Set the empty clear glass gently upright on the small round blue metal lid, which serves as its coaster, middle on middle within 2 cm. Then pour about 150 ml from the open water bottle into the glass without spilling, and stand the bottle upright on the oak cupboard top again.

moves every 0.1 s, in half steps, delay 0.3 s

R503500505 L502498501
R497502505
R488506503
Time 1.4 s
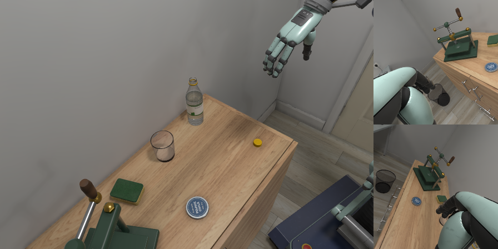C548 R562609397501600499415500447096t515488623i521606624m504606625r487607622e619577486 L586608314500600500584500554096t515512623i521394624m504394625r487393622e648570257

R469514500500502500500
R448522500 L502500501
R427530497500504500500 L502500501
R412536497501504502500
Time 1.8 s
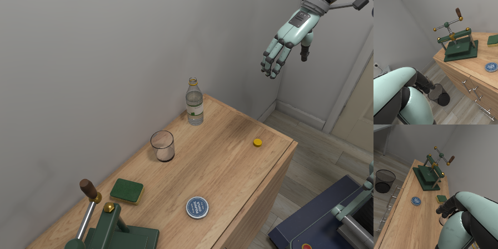C548 R560610397501600500415501447096t515488623i521606624m504606625r487607622e618577486 L586607314500600500584500554096t515512623i521394624m504394625r487393622e648570257

R403540495501504502500
R403542495501504502500
R403542495500506500500
R403540495
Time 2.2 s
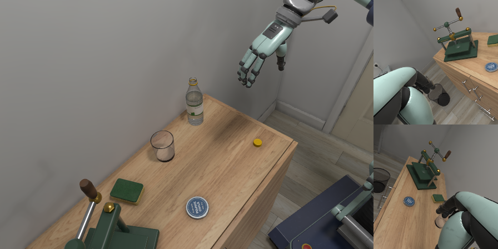C548 R543616395501600500414501449096t515488623i521606624m504606625r487607622e607583482 L586608314500600500584500554096t515512623i521394624m504394625r487393622e648571257

R405540493501504502500
R405540493501504502500
R404540491501506502500
R404540491
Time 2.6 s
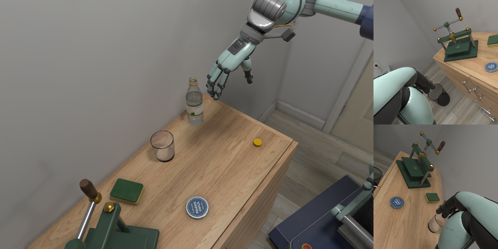C548 R522625393502600500413501452096t515488623i521606624m504606625r487607622e592600473 L586608314500600500584500554096t515512623i521394624m504394625r487393622e648571257

R404540491501504502500e444538409
R404540491499504502500e448528406
R407542492499504504500
R409548492501504504500
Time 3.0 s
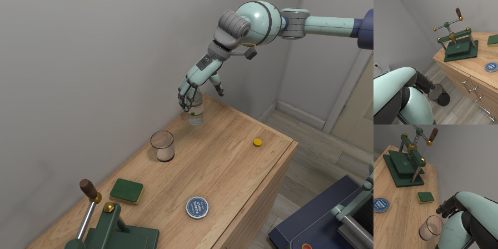C548 R501633391502600500411501455096t515488623i521606624m504606625r487607622e581613459 L586608314500600500584500554096t515512623i521394624m504394625r487393622e648571257

R415556492501504504500
R423564492501504502500
R443568495501504502500
R464568497
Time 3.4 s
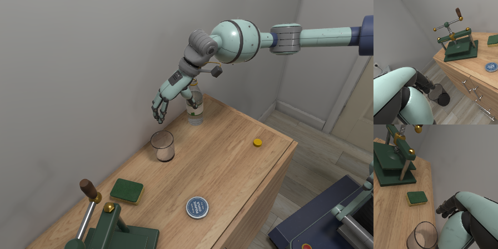C548 R481643389501600500410501457096t515488623i521606624m504606625r487607622e573617444 L586608314500600500584500554096t515512623i521394624m504394625r487393622e648570257

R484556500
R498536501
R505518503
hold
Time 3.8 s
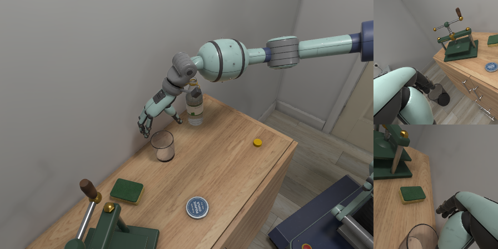C548 R469658387502600500409501459096t515488623i521606624m504606625r487607622e568619430 L586608314500600500584500554096t515512623i521394624m504394625r487393622e648570257

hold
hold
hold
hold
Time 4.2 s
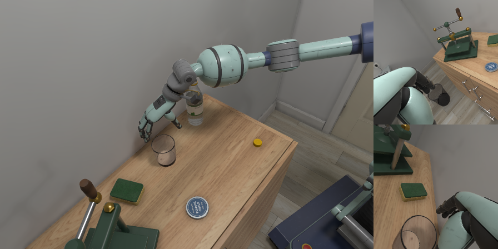C548 R468662387501600500409501459096t515488623i521606624m504606625r487607622e568621428 L586608314500600500584500554096t515512623i521394624m504394625r487393622e648570257

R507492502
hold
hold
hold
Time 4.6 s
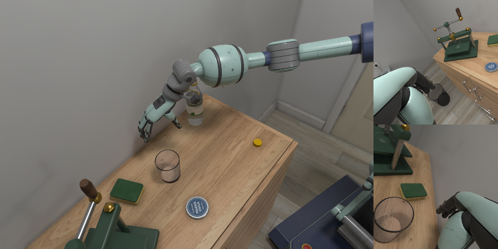C548 R468662387501600500409500459096t515488623i521606624m504606625r487607622e568621428 L586608314500600500584500554096t515512623i521394624m504394625r487393622e648570257

R510498491
R515498477500496500500
R519498454500492500500
R523496434498488501500
R525496423498486501500
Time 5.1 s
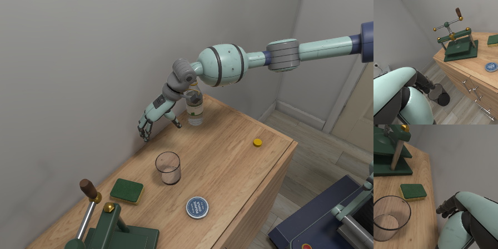C548 R468661386500600500409500459096t515488623i521606624m504606625r487607622e568621428 L586608314500600500584500554096t515512623i521394624m504394625r487393622e648570257

R526500427500486500500
R523506438500488500500
R519518455500492500500
R513532478
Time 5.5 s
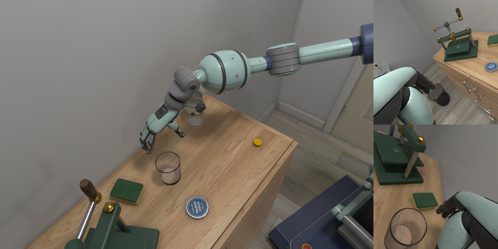C548 R472661374501600500412500452096t515488623i521606624m504606625r487607622e568623424 L586608314500600500584500554096t515512623i521394624m504394625r487393622e648570257

R510544491498498501500t500502501i500499501m500498500r500498500
R507548502t500505501i500495501m500495500r500495500
R507546504t500504501i500495501m500495500r500495500
R507538502t500504501i500494501m500495500r500495500
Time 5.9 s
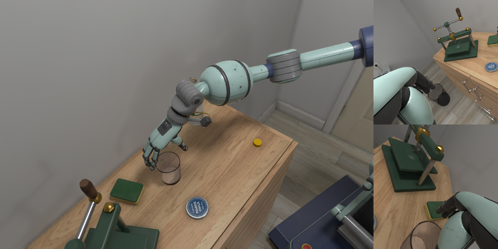C548 R474665363501600500416501446096t515488623i521606624m504606625r487607622e568625418 L586608314500600500584500554096t515512623i521394624m504394625r487393622e648570257

R509528502t500503501i500498500m500499500r500496500
R509514504t500509502i500496501m500499501
Rt500502500i500499500m500498500
R505496503t500504501i500497501r500496500
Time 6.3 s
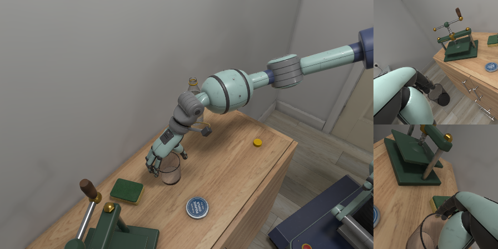C548 R474675363501600499416500446092t515493624i521600625m504601625r488601622e569628417 L586608314500600500584500554096t515512623i521394624m504394625r487393622e648570257

Rt500507501i500495501m500497500r500496500
Rt500514501i500492501m500496500r500496500
Rt500514501i500492501m500496500
Rt500509500m500497500
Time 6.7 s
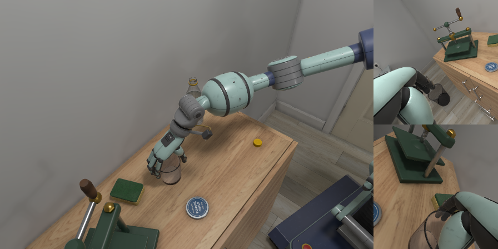C548 R475677363500600500416500446085t515498625i521597626m504599625r488597622e569629417 L586608314500600500584500554096t515512623i521394624m504394625r487393622e648570257

Rt500508500i499492500m500496500r500498500
Ri499491500
Rt501508500m500496500r500497500
Rt501510499i500492500m500496500
Rr500498500
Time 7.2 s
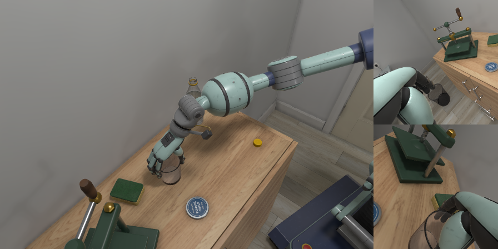C548 R475677363500600499416500446070t515507626i521591626m504594625r488593622e569629417 L586608314500600500584500554096t515512623i521394624m504394625r487393622e648570257

R507494502t500511500i500492500m500495500r500497500
R509486502t500512500i500491500m500494500r500496500
R510474497
R519458485t500513499r500498500
R529446469e491482482
R546454448
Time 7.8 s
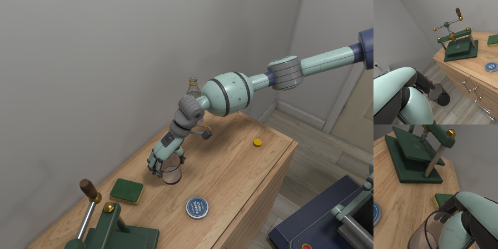C548 R475677363501600500416500446069t516507625i521589626m504592626r488589622e569629417 L586608314500600500584500554096t515512623i521394624m504394625r487393622e648570257

R560468432
R568484422500500500500
R568494422
R560502432
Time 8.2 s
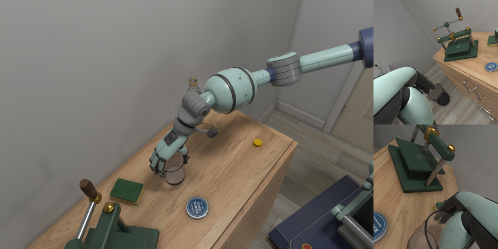C548 R480669357500600500416500446068t516507625i521589626m504592626r487589622e569628419 L586608314500600500584500554096t515512623i521394624m504394625r487393622e648571257

R553508442
R538508463
R525506477
hold
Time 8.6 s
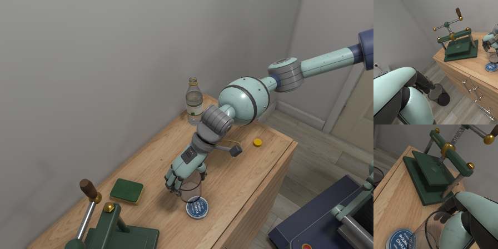C548 R493668341500600500416500446068t516507625i521588626m504592626r487589622e570632417 L586608314500600500584500554096t515512623i521394624m504394625r487393622e648571257

hold
R503496503
hold
hold
